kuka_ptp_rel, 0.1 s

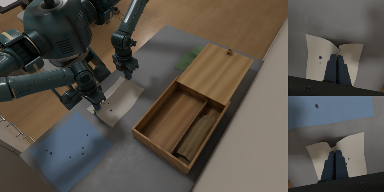R joints 121 42 -119 122 -74 72 161, 370 -156 73, -1 0 -100, -100 -1 1, 3. L joints 123 20 -119 114 -66 64 170, 367 51 74, 0 0 -100, 100 -2 0, 3. Torso joints 258. Base. Camera 833 -355 739, -40 43 -80, 79 62 -6

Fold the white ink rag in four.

R: PTP_REL {A1 0.81, A2 0.43, A3 0.57, A4 0.18, A5 0.94, A6 0.88, A7 -0.24}
R: GRIP(4.2)
L: PTP_REL {A1 0.71, A2 0.13, A3 0.73, A4 0.05, A5 0.90, A6 0.78, A7 -0.07}
L: GRIP(4.5)
